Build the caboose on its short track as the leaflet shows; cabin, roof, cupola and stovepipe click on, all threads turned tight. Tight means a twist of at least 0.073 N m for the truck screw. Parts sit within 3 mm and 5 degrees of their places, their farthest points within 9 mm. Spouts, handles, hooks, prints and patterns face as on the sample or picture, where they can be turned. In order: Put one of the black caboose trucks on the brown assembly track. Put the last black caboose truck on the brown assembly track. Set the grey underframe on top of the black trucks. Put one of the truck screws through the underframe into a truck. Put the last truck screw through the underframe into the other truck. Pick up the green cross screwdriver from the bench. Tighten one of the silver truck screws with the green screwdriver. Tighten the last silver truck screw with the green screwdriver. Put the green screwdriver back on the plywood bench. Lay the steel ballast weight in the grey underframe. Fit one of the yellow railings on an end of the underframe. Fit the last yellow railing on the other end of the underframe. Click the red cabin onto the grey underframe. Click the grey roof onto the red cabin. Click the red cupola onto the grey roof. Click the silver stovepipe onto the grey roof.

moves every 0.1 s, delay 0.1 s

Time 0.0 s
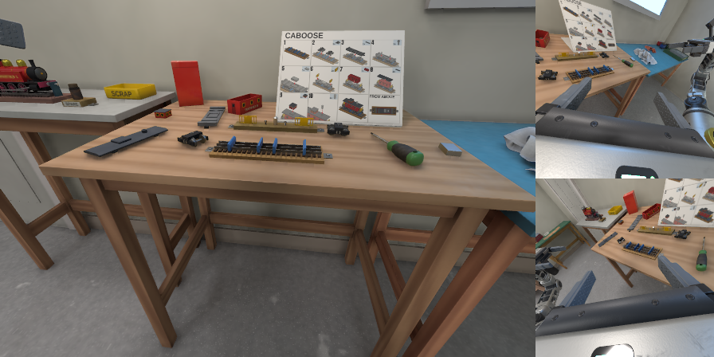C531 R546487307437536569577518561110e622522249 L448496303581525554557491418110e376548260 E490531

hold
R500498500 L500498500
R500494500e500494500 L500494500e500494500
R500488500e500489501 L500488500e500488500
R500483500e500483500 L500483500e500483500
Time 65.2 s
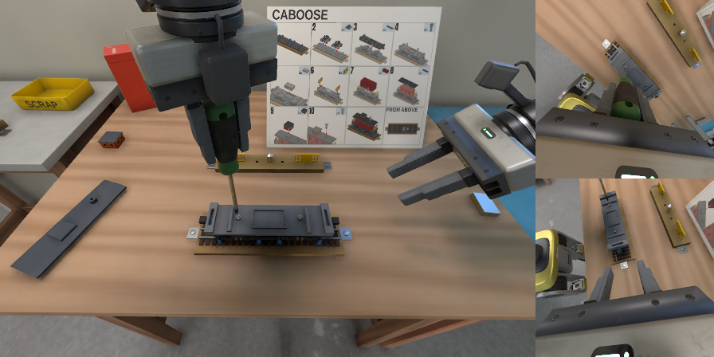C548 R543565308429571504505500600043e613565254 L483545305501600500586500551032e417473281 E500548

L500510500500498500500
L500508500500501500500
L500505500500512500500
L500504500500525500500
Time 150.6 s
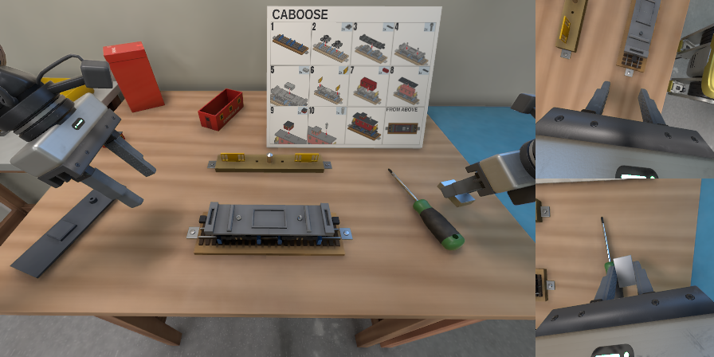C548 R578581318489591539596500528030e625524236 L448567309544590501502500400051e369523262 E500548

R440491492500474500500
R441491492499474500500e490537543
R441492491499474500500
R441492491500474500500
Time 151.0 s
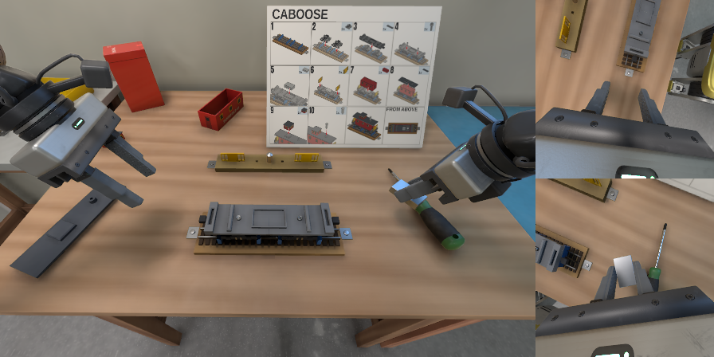C548 R552577315476592532579500562030e622539251 L448567309544590501502500400051e369523262 E500548

R441492491500474501500
R441491491500474501500
R441491490499475500500
R442491490499475500500
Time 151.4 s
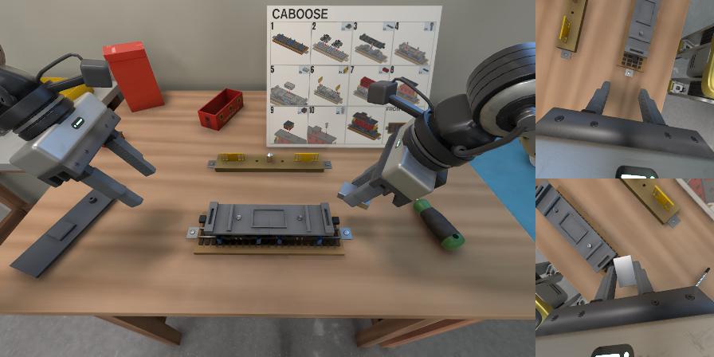C548 R524573310465592518546500589030e606552279 L448566309544590501502500400051e369523262 E500548

R443493490500475501500
R445495491500475501500
R452502492500478500500
R462514493500483500500
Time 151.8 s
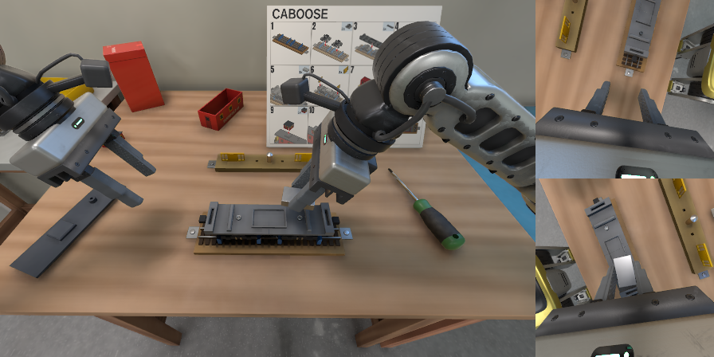C548 R501571307461592504511500599030e586554296 L448567309544590501502500400051e370523262 E500548

R477520496500490501500
R491519498500496501500
R498512500
R500506500
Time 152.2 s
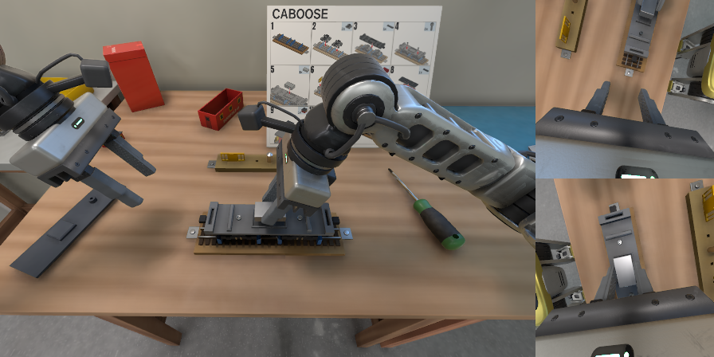C548 R495578305460592500502500600030e581558297 L448566309544590501502500400051e369523262 E500548

hold
hold
R501499500
hold
hold
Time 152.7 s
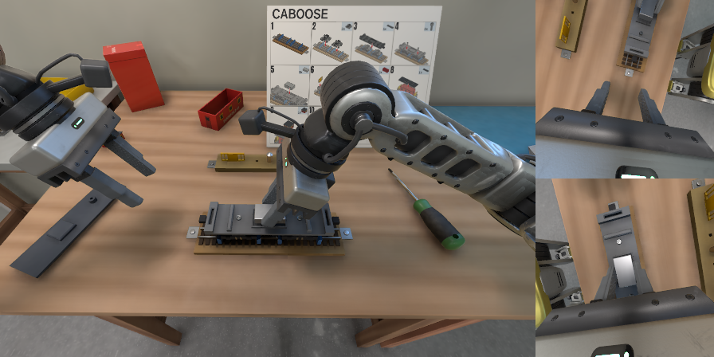C548 R495579306460592501502500600030e582559296 L448567309544590501502500400051e369523262 E500548

hold
R500499500
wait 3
R499502499
R499505499
R499506499
